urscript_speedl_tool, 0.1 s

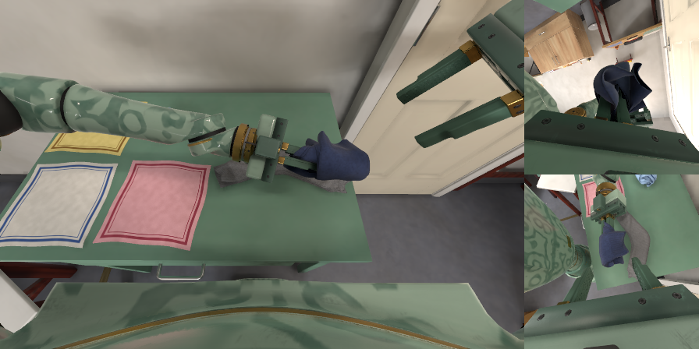R 205 187 199, -56 83 3, 5 0 100, 70. L 102 300 197, 97 11 -22, 25 -51 82, 6. Base. Head 0 60. Camera 1303, 0 87 50, 100 0 0

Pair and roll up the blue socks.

speedl(in_tool([0.000, 0.000, 0.000, 0.00, 0.00, 0.00]), a=5) # right
rq_move(93) # right
speedl(in_tool([0.012, -0.017, 0.001, 0.22, -0.11, 0.58]), a=5) # left
rq_move(255) # left
set_base([0.000, 0.000, 0.00])
set_head([0.00, 0.00])
